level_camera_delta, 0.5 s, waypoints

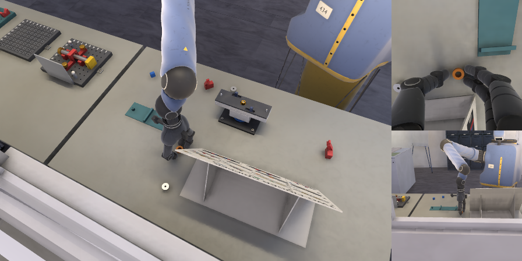R -115 873 459, 0 100 0, 57 0 82, 32, tips 0 -28 176, 15 27 178, -15 26 178. Base. Camera 1746, -5 85 52, 100 6 0

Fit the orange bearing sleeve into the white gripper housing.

R500501500500500500483t500508500i500490500m500491500 B500500500
